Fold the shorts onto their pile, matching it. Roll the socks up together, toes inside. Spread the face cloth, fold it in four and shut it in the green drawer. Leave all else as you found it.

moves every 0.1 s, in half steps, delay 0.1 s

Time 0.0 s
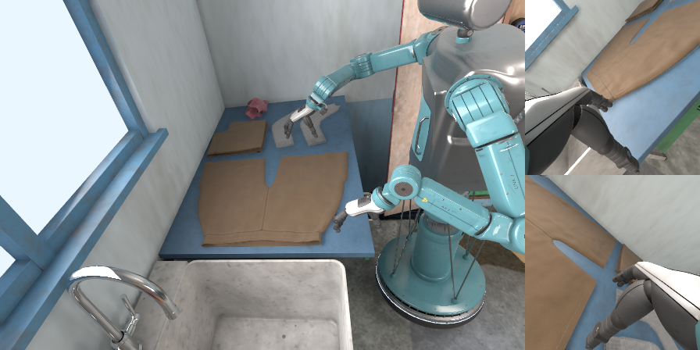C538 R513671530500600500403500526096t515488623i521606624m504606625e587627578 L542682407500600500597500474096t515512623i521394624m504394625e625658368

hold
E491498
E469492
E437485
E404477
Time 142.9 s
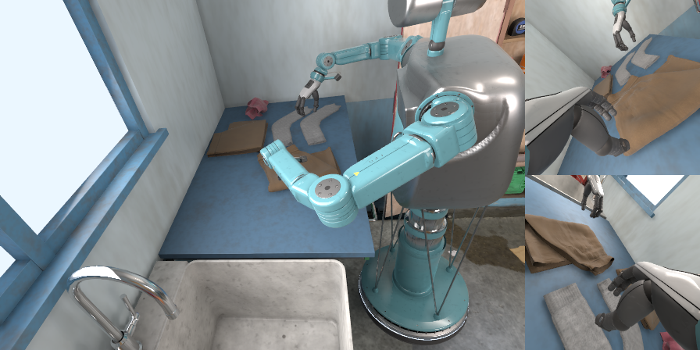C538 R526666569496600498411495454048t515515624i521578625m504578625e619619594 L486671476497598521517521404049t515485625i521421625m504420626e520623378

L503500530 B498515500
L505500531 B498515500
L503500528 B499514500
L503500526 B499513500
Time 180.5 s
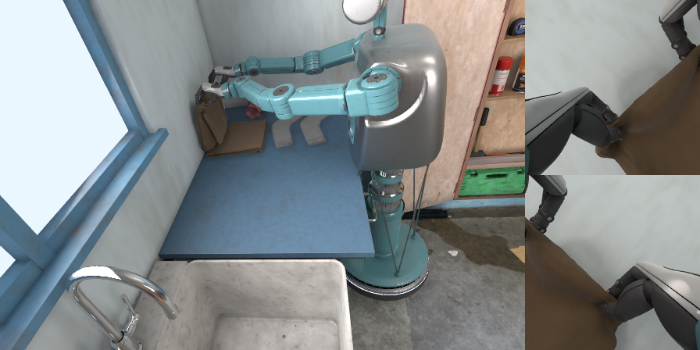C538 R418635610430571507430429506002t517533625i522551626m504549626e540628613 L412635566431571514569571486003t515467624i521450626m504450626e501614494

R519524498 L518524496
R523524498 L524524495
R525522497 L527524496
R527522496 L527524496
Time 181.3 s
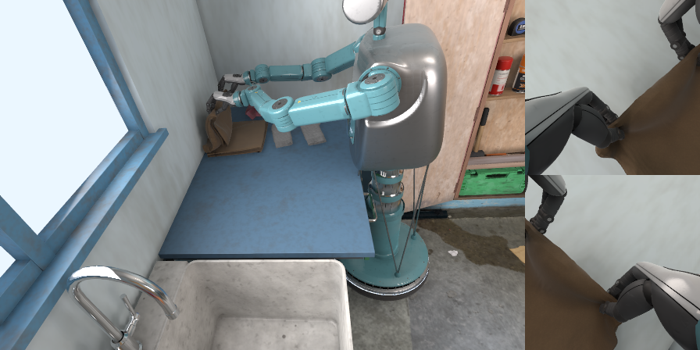C538 R427645609429571506430429506002t517533625i522551626m504549626e549639616 L421645564431571514569571486003t515467624i521450626m504450626e500622487

R525524497 L525524497
R523524498 L525524497500498500500
R523524498 L525524497
R523524498 L525524497
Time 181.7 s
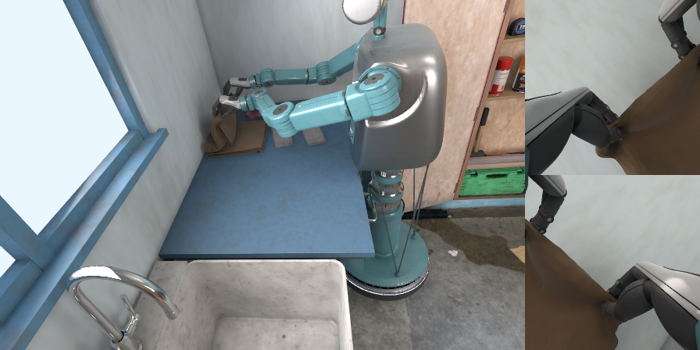C538 R433651609429571506430429506002t517533625i522551626m504549626e554644617 L427651564430571513569571487003t515467624i521450626m504450626e500626484

R523522498 L523522498
R523522498 L523520498
R521522497 L521522499
R519518498500498500500 L519518498
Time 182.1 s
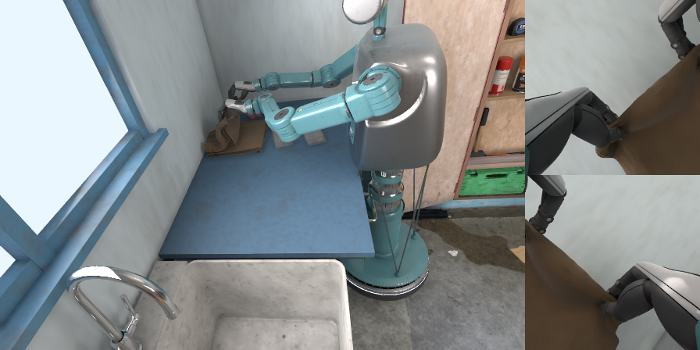C538 R438656608429571506430429506002t517533625i522551626m504549626e559649617 L432656563430571513569571487003t515467624i521450626m504450626e501630483

R511510499 L513510498
hold
R500500500
hold
L500500500
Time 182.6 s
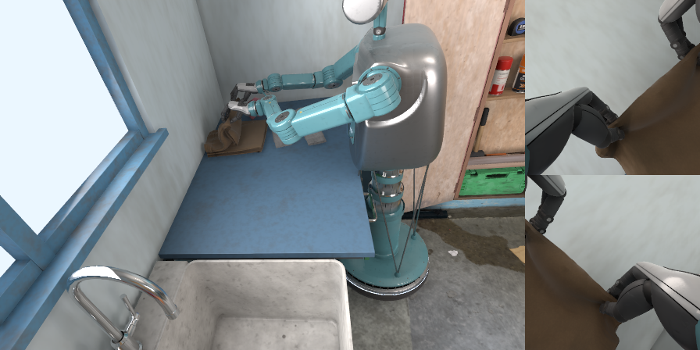C538 R440657608429571505430429505002t517533625i522551626m504549626e561650618 L434657563430571513569571487003t515467624i521450626m504450626e501632482

hold
R502502499 L502502499
R510510497 L508508498
R519518498 L516516497
R523522498 L523522498
R523522498 L527524496501500502500
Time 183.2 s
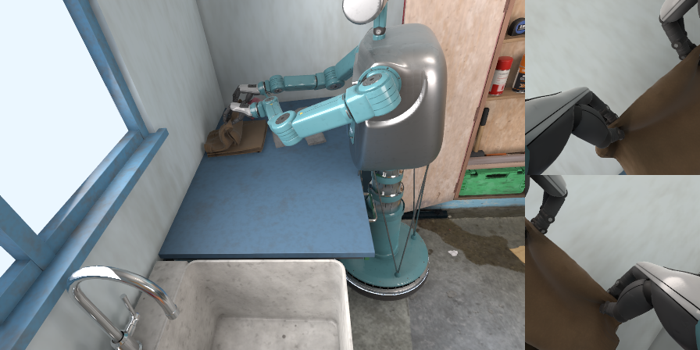C538 R442660608429571505430429505002t517533625i522551626m504549626e563652618 L436660563430571513569571487003t515467624i521450626m504450626e502633482

R525524497 L527526496
R527526496501500502500 L527526496
R529526495 L527526496e505512497
R527528496 L527526496e505510497
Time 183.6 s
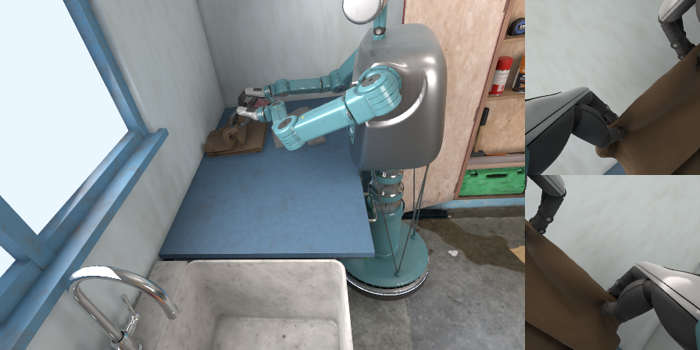C538 R448665607429570506430429505002t517533625i522551626m504549626e569656617 L442665562430570513569571487002t515467624i521450626m504450626e503637480

R528528498 L527528496
R527528496 L526528499501500502500
R525526497499500503500e526516494 L526526499
R523526498 L525524497
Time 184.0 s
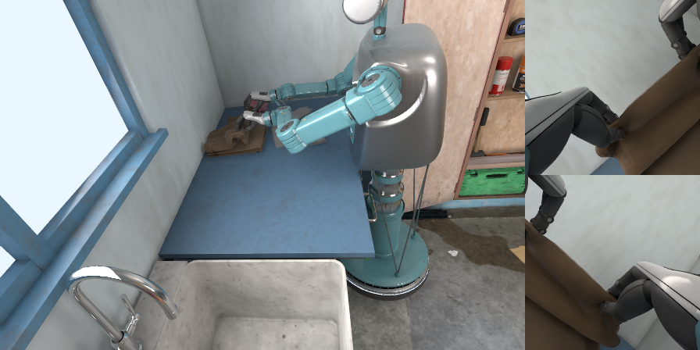C538 R454671606429570506430428505002t517533625i522551626m504549626e575660615 L448671561429569514568572488002t515467624i521450626m504450626e505640480

R521524499 L522524496
R521522497501500502500 L521524497499500503500
R521522497 L520522499
R520522499501500502500 L520520499501500502500
